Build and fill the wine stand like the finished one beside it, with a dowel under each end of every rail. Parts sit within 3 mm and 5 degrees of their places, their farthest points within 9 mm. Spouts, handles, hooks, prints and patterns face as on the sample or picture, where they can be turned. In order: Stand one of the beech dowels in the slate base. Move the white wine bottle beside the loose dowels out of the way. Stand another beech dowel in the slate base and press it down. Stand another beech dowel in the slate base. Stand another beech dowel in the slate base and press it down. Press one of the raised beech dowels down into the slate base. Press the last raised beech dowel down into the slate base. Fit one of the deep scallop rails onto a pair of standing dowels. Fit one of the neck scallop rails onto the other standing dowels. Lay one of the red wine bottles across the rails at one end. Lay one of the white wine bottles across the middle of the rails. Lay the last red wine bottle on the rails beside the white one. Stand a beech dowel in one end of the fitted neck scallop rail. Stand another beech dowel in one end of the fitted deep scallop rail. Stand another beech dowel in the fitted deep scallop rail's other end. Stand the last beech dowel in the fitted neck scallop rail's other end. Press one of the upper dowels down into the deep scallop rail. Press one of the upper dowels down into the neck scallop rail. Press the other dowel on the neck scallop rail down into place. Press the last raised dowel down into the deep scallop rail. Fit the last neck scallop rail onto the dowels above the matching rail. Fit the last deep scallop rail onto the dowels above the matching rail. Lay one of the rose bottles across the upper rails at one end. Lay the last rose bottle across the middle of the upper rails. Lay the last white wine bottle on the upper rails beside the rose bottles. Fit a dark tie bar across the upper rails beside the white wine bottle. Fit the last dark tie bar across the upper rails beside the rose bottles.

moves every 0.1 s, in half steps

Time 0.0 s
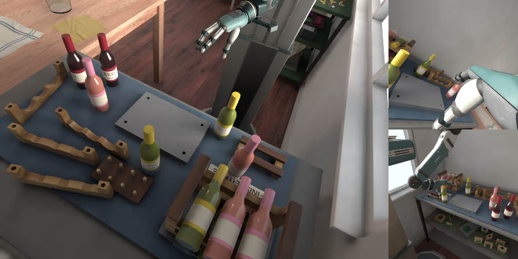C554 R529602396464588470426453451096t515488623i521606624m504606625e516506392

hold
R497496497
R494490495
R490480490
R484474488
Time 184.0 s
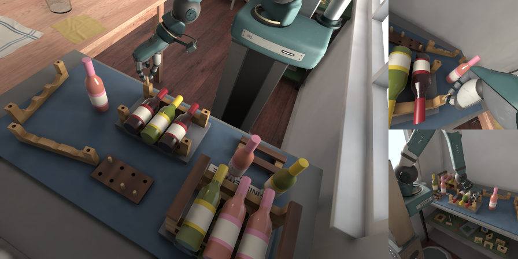C554 R478624385497600499407497462000t516538624i516557625m506545563e529489410

R500506500t501506498i501494498
R500506500t500502499i500498499
Rt500499500i500501500
Rt500497500i500503500
Ri500502500
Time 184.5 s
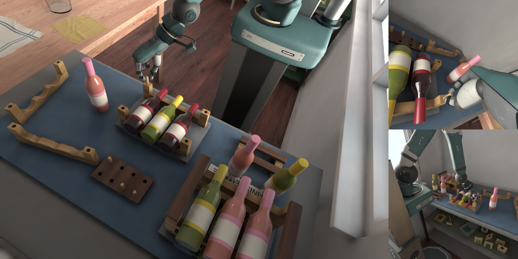C554 R478625385497600499407497462002t516536624i516560625m506545562e529489409

hold
Rt500499500m500500501
R500498500t500498500m500500502
R500496500m500499507
Rt499498500i499501500m500499504
Rm500499507
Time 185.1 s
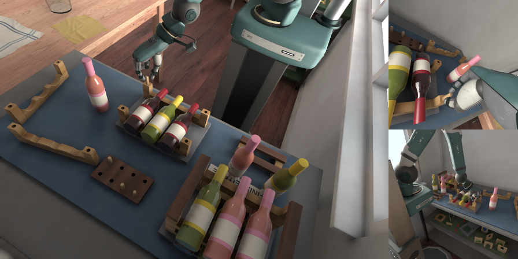C554 R478625385497600499407497462005t516533624i516561625m507544568e529489409

Rm500501504
hold
R500498500m500500502
R500488500
R501474499t500499500i500501500m500500502
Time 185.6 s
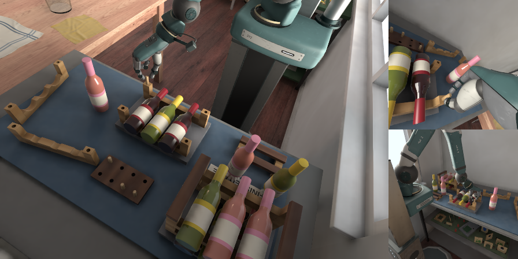C554 R478623385497600499407497462005t515532624i515562625m507544572e530488410

R500464489500496500500m500500502
R498464470500492500500
R495480441500486500500
R493502414500482500500
R491518398500480500500
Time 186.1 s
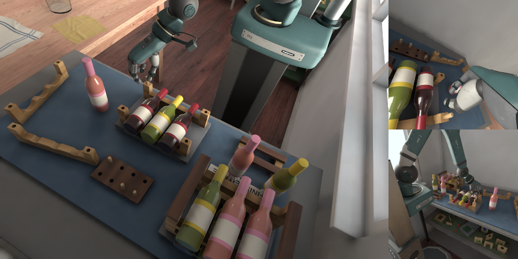C554 R477619372497600499412497453007t515531624i515563625m507544574e534486407

R494522393500478500500
R497524393500480500500
R495526391499480501500
R494528393499482501500
R494528393497484500500
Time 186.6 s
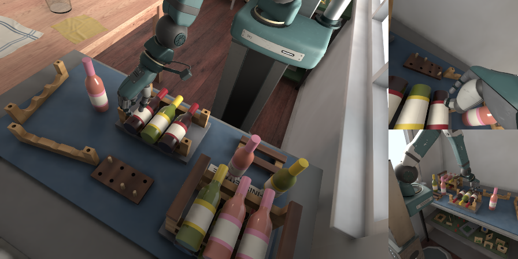C554 R475625345497600499422497438007t515531624i515563625m507544574e529495394

R495526394497484500500
R495526394500484500500
R495528394500486500500
R495528394497488500500
R495530397497488500500
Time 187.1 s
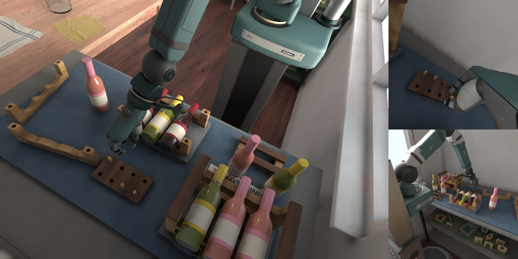C554 R473633318498600498430497429007t515531624i515563625m507544574e527507380

R495530403499488501500
R494532415499490501500
R496532434499492501500
R499528460
R499524480
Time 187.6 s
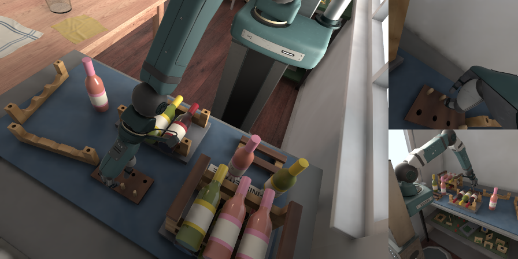C554 R472640302498600498435497424007t515531624i515563625m507544574e525520370

R501516493
R501506499
hold
hold
R500508500
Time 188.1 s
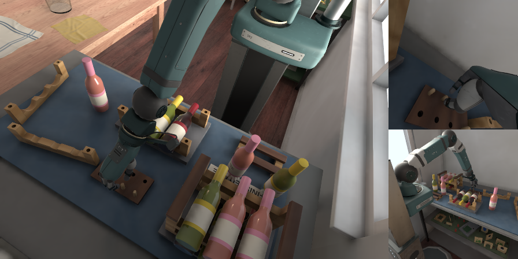C554 R472642301498600497435496424007t515531624i515563625m507544574e525522369

R500518500
R500522500
R500518500500500500500
R500510500
R500504500
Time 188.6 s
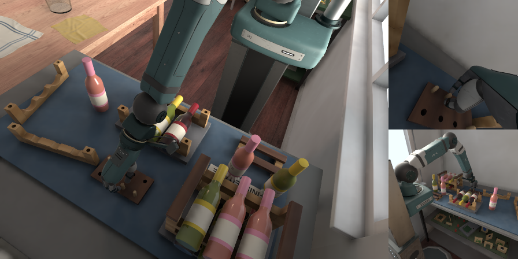C554 R472646301498600497435497424007t515531624i515563625m507544574e524525368

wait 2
Rt500503500i500496500
hold
Rt500503500i500496500
Rt500503500i501495500
hold
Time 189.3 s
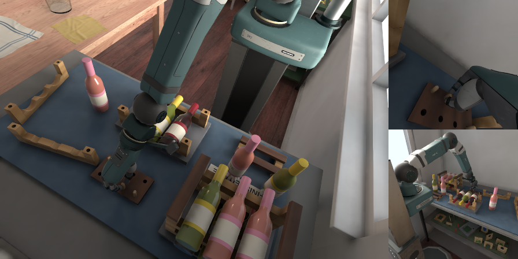C554 R472646301498600497435496424002t515535624i516558625m507544574e524525368

Rt500503500
Rt500501500i500497499
Rt501505498i501494497m500499498
Rt501509497i501490496m500500497
hold
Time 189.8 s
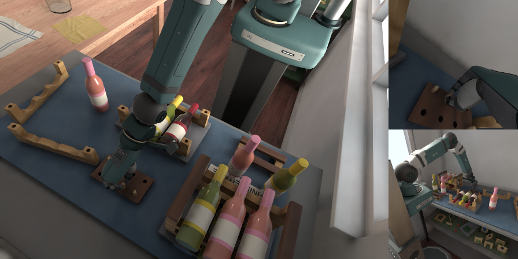C554 R472646301498600497435497424000t515535624i516556625m507544573e524525368

Rt501509497m500500497
Rm500500497
Rm500500497
Rm500500497
hold
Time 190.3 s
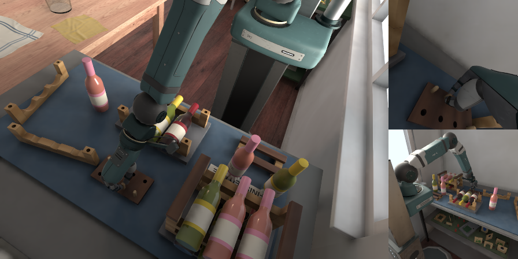C554 R472646301498600497435496424000t515536624i516556625m507544568e524525368

R500492500m500500497
R500480500
R496468513500502500500m500500497
R490464531500506500500
R482462557500510500500m500501497
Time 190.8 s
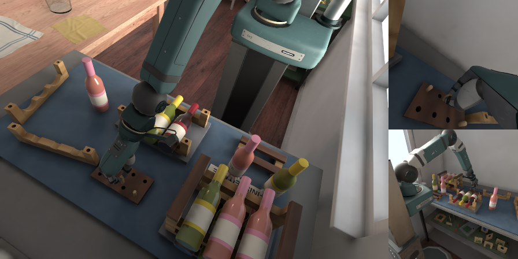C554 R470640305498600497433496426000t515536624i516556625m507544564e525520371

R476462579500512500500
R476462593500514500500
R478462600501516499500
R478462603501516499500
R481462602500516500500
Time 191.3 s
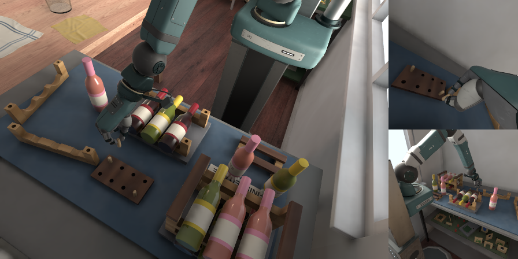C554 R465630329497600497424496435000t515536624i516556625m507545563e524507383

R486462602500516500500
R489462602501516499500
R492464594501516499500
R496472581501514499500
R498484564500510500500
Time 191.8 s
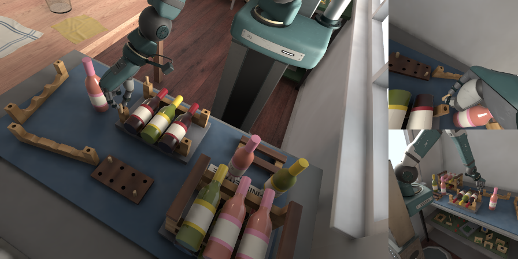C554 R464621352497600498416496446000t515536624i516556625m507545562e527496396

R499496542500506500500
R497502524500504500500
hold
hold
hold
R497504500503500497500
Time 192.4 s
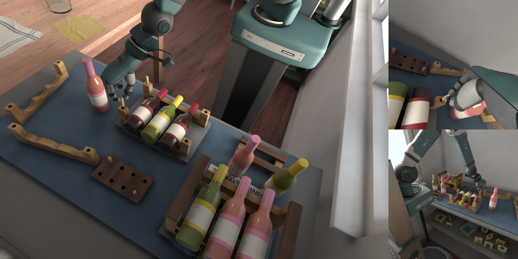C554 R463621356497600498414496449000t515536624i516556625m507545563e527494399

R496508499505500494500
R496512499504500493500
R499512499
R500510500501500499500
R500510500
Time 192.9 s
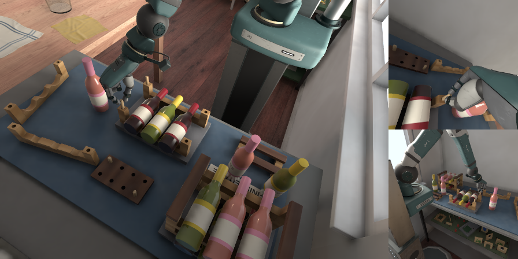C554 R463624356501600500414501448000t515536624i516556625m507545562e525496398

hold
hold
hold
R500504500
R500506500
R501508501
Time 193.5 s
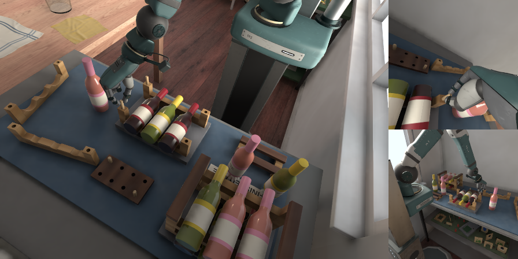C554 R463625356501600501414501448000t515536623i516556625m507545562e524497397

Rt501506498i501494498
Rt500502499i500498499
Rt500499500i500501500
Rt500498500i500502500
hold
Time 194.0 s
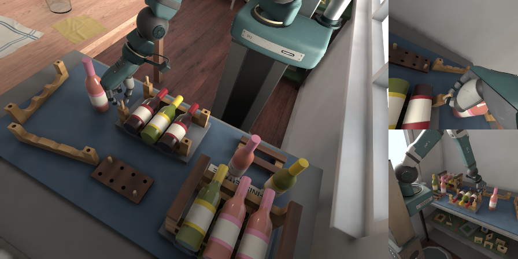C554 R463625356501600501414501448002t515534623i516558625m507545562e524497397

R500500500
R500498500t500501500
hold
R500498500
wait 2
R500486500
R500474497t500499500i500501500
R504464487500498500500
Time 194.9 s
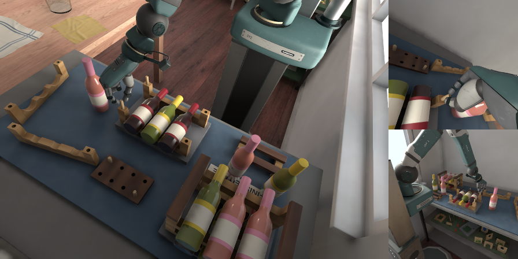C554 R463623356501600501414501448002t515535624i516558625m507545562e526495398

R509468473500494500500i499502500m500500502
R518490446499488501500t500498500i499503500m500499505
R524516421499484501500m500497506
R527532407499482501500t500498501m499500505
R528538403499480501500m499500503
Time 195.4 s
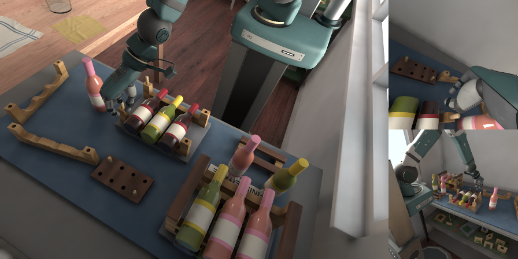C554 R467622341500600500420500440005t515532624i515562625m507543568e528497392

R531540403499482501500m500500502
R532542404499482501500m500500502
R532542404497482503500m500500502
R531542403497484503500m500500502
R531540406496484502500m500500502
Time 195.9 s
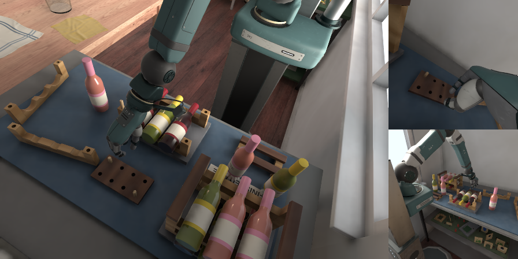C554 R474633317498600499431498427006t515531625i515562625m506543571e527509378

R530540410497486500500m500500502
R527534421499488501500m500500502
R521528434499490501500m500500502
R516520454499492501500
R513514468
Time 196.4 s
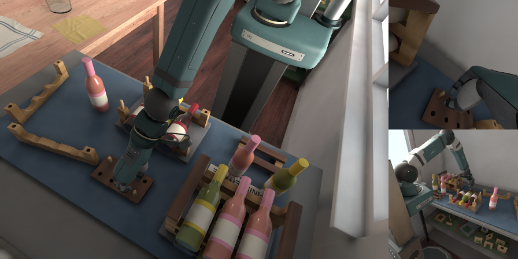C554 R480641299498600498439497421006t515531625i515562625m507543574e529520368

R507506484
hold
hold
hold
R501508499499500501500
R500518500
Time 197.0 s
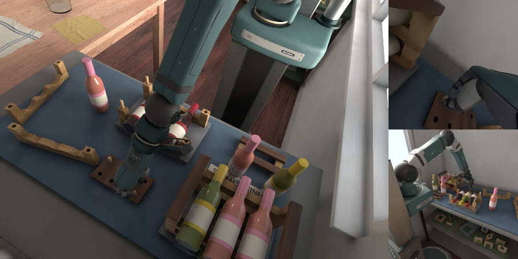C554 R481642297498600497440496420006t515531625i515562625m507543574e529521367

R500522500
R500518500
R500510500
hold
hold
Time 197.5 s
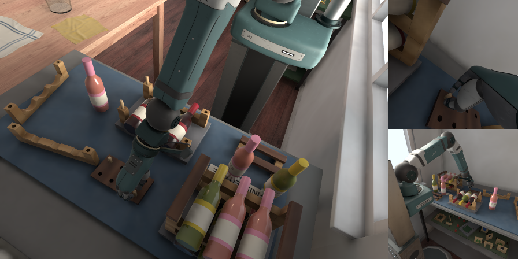C554 R481646297498600497440496420006t515531625i515562625m507543574e528524366

hold
Rt500506500i500496501
hold
Ri500495500
Rt500505500i501493500
Rt501502499i501496499
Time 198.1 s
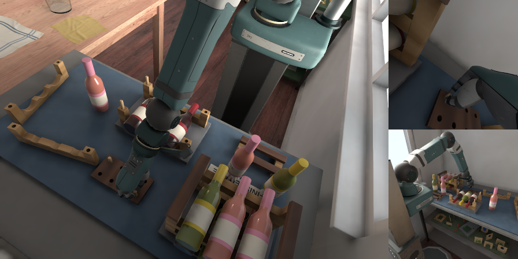C554 R481646297498600497440496420000t515536625i516558627m506543574e528524366

Rt501506498i501492497m500500499
Rt501510496i502488495m500500497
Rt501512496
Rm500500497
Rm500500497
Rt501509497i502491496m500500497
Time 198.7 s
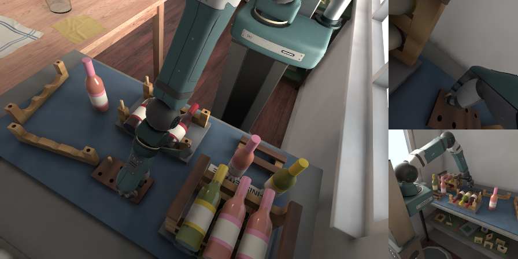C554 R481646297498600497440496420000t515537624i516557626m507543570e528524366

Rt501505499i501494498m500500497
Rt501504499i501495498m500500497
R500492500
R500478500m500501499
R509466508
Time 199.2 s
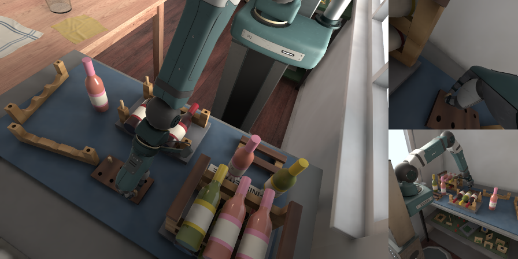C554 R481644297498600497440496420000t515537624i516557626m507544567e528523366

R525458523
R544458544500498500500
R560454562
R569454570501498499500t500506498i501494498
R572454573501498499500t500507498i501493498m500500499
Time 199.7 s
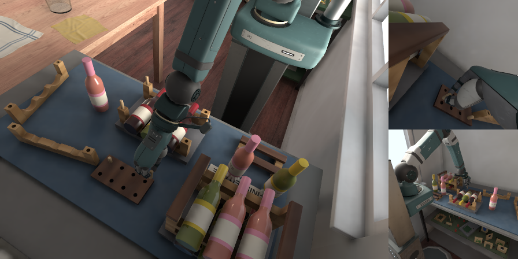C554 R492633308497600496441496420000t515537624i516557626m507545567e535507373

R572454576501496499500t500508497i501492497m500500498
R570454577t501509497i501490497m500500497
R563458570t501510497
R556466560501498499500i502489497
R541480547i502489496
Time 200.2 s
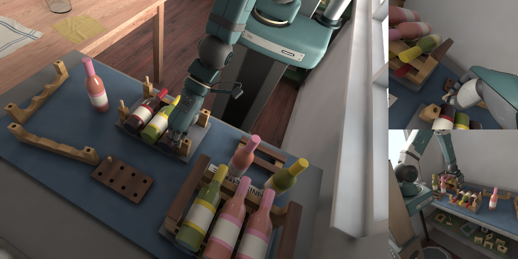C554 R509622326498600496442496418000t515538624i516557626m507545564e545491385

R528494532m500500499
R515502517500498500500t501508498i501491497
Rt501505498i501495498
Rt501505499i501496499m500500501
R500500500m500500503
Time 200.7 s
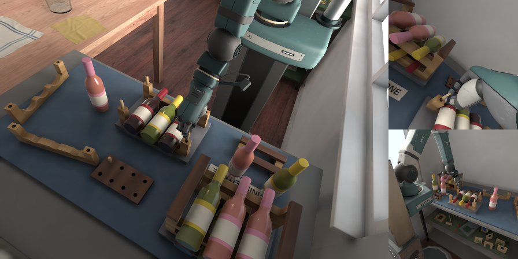C554 R512621331497600496443496418000t515537624i516557626m507545563e547489387

hold
R500502500501500499500i500494498
R500504500504502496500
R499504499504504493500
R496506499504504493500
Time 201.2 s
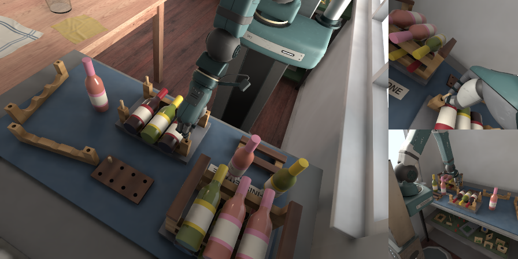C554 R513622331500600498442499419000t515537625i516558626m507545566e547489387

R496508499505504494500
R499508499504502496500
R500508500
R500508500
R500508500
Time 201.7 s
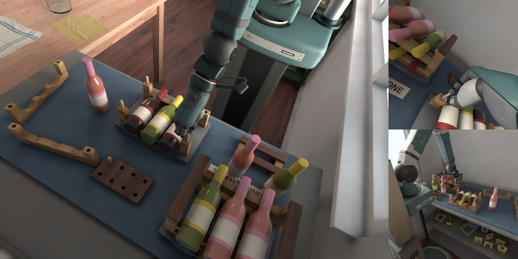C554 R512624331503600501441503420000t515537625i516558626m507545566e545490385

hold
Rm500499501
Rt501506498i501493498
Rt501507498m500500499
Rt501509497i502491497m500501498
R500504500t501510497i502490497
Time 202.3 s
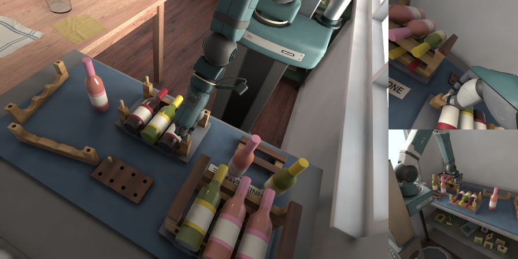C554 R512625331503600501441503420000t515537624i516557626m507545565e545491385

R500506500t501510496i502489496m500501498
R500506500
Rt500505498i500495498
Rt500500501i500501500m500499501
Rt500498500i500503500
